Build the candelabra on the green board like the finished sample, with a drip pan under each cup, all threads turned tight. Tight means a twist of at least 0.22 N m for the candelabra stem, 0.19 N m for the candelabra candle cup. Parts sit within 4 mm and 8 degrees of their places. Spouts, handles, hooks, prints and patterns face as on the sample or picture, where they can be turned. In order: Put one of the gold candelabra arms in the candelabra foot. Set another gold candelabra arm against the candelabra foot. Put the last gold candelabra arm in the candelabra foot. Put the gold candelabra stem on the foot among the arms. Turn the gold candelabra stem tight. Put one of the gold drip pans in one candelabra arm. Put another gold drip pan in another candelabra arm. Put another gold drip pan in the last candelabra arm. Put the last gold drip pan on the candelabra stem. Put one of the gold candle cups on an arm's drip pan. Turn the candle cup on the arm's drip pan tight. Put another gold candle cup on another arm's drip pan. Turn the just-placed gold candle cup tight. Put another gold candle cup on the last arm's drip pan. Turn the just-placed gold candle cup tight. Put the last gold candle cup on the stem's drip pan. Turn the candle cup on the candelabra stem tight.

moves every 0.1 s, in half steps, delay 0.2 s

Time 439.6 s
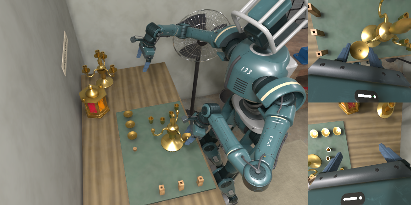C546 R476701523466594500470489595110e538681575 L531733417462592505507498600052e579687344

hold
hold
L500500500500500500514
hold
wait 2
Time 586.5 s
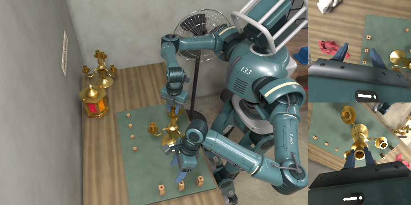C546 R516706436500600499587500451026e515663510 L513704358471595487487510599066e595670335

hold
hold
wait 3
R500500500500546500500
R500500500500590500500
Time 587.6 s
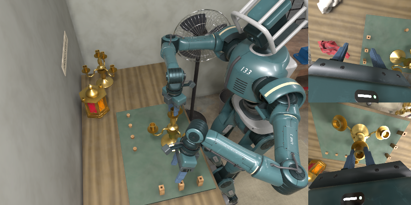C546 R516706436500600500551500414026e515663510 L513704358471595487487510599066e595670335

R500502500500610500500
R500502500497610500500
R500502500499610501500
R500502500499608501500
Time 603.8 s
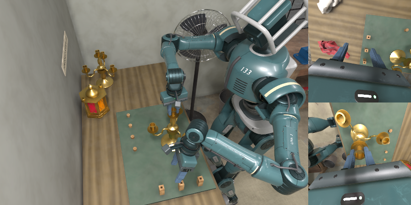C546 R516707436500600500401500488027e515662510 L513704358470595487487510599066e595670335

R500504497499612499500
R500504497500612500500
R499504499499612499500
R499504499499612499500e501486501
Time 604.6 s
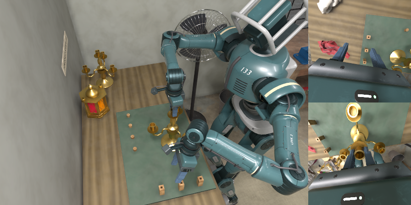C546 R516707436501600500486500599027e516658510 L513704358470595487487510599066e595671335

R499504499500612500500
R497504500500612500500
R499504501500582500500
R499504501500538500500
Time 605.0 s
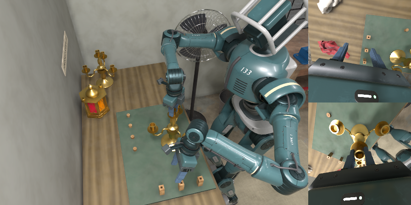C546 R516707436501600500564499577027e516656510 L513704358470595487487510599066e595671335

hold
hold
R500500500500500500500
hold
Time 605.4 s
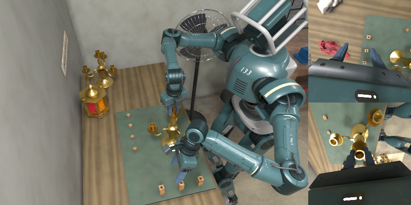C546 R516707436501600500588499547027e516655510 L513704358470595487487510599066e595671335

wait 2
R500500500500498500512
hold
R500500500500500500500
hold
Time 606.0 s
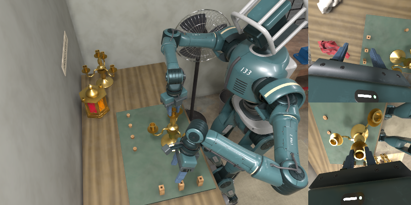C546 R516707436501600500588499548039e516655510 L513704358470595487487510599066e595671335

R500500500500494500500
R500502500500458500500
R499504501500416500500
R500502500500394500500
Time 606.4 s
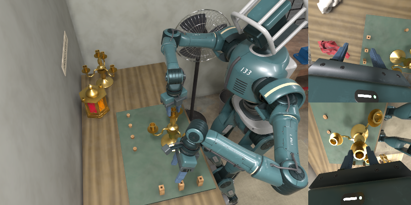C546 R516707436501600500581499559039e516656510 L513704358470595487487510599066e595671335

R500500500499388499500
R500500500500386500500
R500500500499388501500
R501500499500388500500
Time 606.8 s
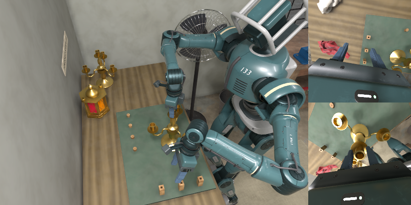C546 R516707436501600500524500597039e516658510 L513704358470595487487510599066e595671335

R500500500500390500500
R500500500500388500500
R500500500500388500500
R499500499500388500500
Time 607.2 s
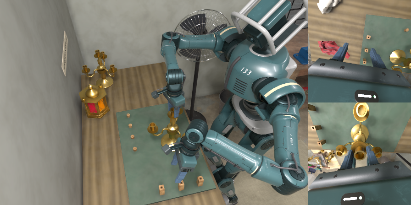C546 R516707436501600500436500577039e515660510 L513704358470595487487510599066e595671335

R499500499500388500500
R500500500499390499500
R501500501499388499500
R500500500499388501500
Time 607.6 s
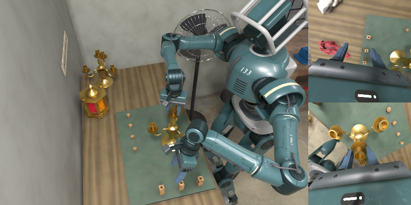C546 R516707435501600500400501504039e515661510 L513704358470595487487510599066e595671335

R500500500499394501500
R500500500500430500500
hold
R500500500500496500500
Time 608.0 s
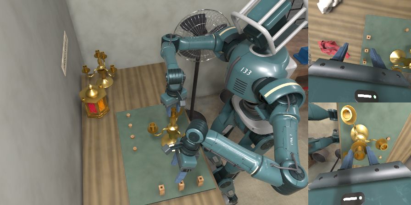C546 R516707436501600500420500440039e515662510 L513704358470595487487510599066e595671335

R500500500500500500478
hold
hold
hold
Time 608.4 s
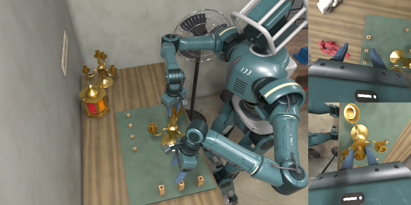C546 R516707436501600500423500436031e515662510 L513704358470595487487510599066e595671335

R500500500500506500500
R500500500500540500500
R500502500500578500500
R500502500500598500500
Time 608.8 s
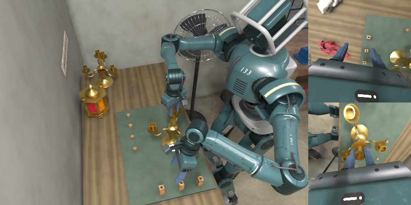C546 R516707436501600500416501446027e515662510 L513704358470595487487510599066e595671335

R500504500500604500500
R500504500501604499500
R500506500501604499500
R500506500501602499500
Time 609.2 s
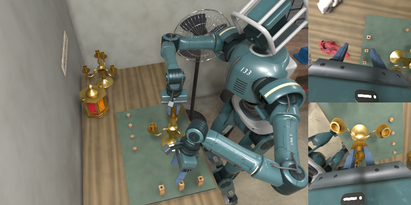C546 R516707436501600500402501518026e515661510 L513704358470595487487510599066e595671335

R500506500501604499500
R500508500501604499500
R500508500501604499500
R500510500501604499500
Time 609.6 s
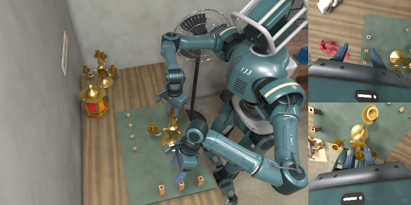C546 R516707436500600500434500575026e515660510 L513704358470595487487510599066e595671335

R500510500500602497500
R500510500500604497500
R500510500500602497500
R500510500499580499500
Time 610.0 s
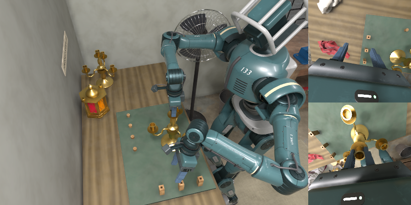C546 R516707436500600500505500600026e515659510 L513704358470595487487510599066e595671335

R500510500499554499500
R500510500499540499500
R500510500499534499500
R500510500499528499500
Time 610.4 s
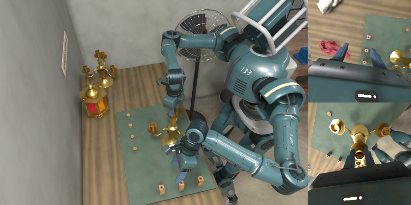C546 R516707436500600500557500582026e516658510 L513704358470595487487510599066e595671335

R500510500499522499500
hold
R500510500499506499500
hold
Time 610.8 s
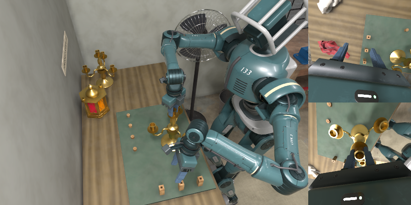C546 R516707436500600500568500573026e516658510 L513704358470595487487510599066e595671335

hold
R500508500499502499514
R500504500500500500500
hold
hold
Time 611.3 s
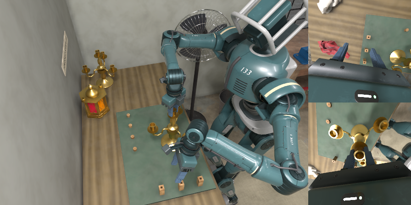C546 R516708436500600501568499573037e516658510 L513704358470595487487510599066e595671335

R500498500
hold
hold
R500482500
R499464501
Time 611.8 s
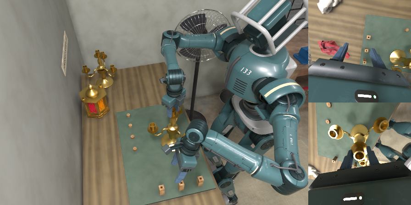C546 R516707436500600500568500573040e516658510 L513704358470595487487510599066e595671335

R495460512500496500500
R490468526500490503540
R476480552502480507500
R466492575500474508500
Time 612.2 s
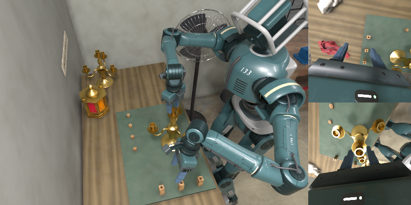C546 R515700438499600500566500575046e516654513 L513704358470595487487510599066e595671335

R461500589502468510500
R458504595503466508500
R458504595505466510500
R458506595505468510500
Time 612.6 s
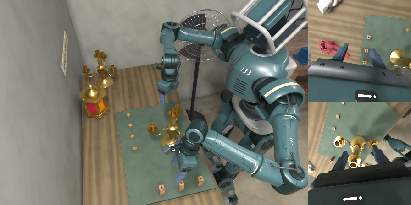C546 R506699456492600500547504588080e516655530 L513704358470595487487510599066e595671335

R458506595505468510500
R458506595506466511500
R458504595506466511500e534504581
R458504595507466510500
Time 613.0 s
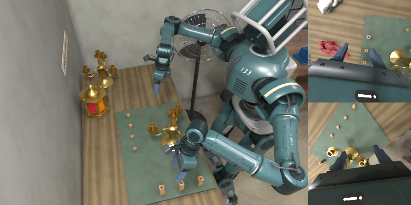C546 R497700477484599500524504597080e521657549 L513704358470595487487510599066e595671335

R458504595509468511500
R458506595509468511500
R457506594509468511500
R458504595509468511500
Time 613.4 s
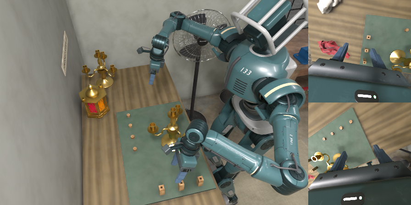C546 R488701498476597501499499600080e529659566 L513704358470595487487510599066e595671335

R459504591510468510500
R462504585510470510500
R470504565507478507500
R480502545506486505500
